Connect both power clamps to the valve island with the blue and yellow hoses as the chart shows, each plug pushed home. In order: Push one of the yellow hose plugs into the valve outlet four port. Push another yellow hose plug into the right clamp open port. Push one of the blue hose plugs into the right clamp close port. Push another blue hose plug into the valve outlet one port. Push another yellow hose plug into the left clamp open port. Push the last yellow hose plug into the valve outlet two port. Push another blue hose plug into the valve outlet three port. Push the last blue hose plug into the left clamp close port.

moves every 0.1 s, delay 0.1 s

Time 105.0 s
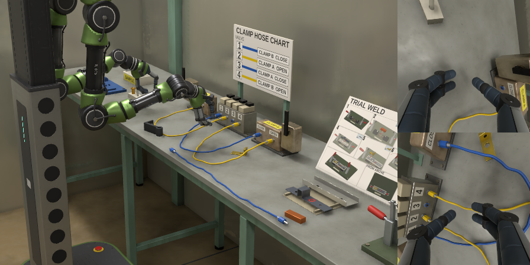C520 R511716878543588519453540421028t500477645i512522647m488522647e400693826 L442716990537588531591459510029t500524646i512477646m488478646e344693914

L486500505
hold
hold
hold
hold
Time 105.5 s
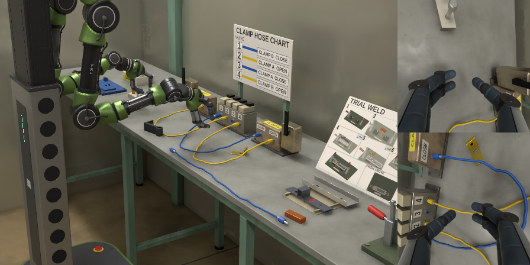C520 R510717873549586518446545429028t500477645i512522647m488522647e393692823 L436716993537586536586454521029t500524646i512477646m488478646e340692909

B500498500
B498494500
B496488500
B494481500
B492474500
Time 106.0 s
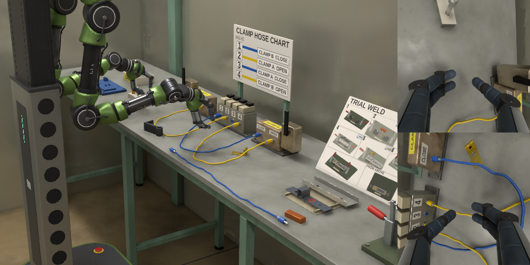C520 R510717870549586517446545429028t500477645i512522647m488522647e393692820 L436717990537586536586454521029t500524646i512477646m488478646e340692906

B490468500
R500500497 B488463500
B487457500
B486452501
B484448501
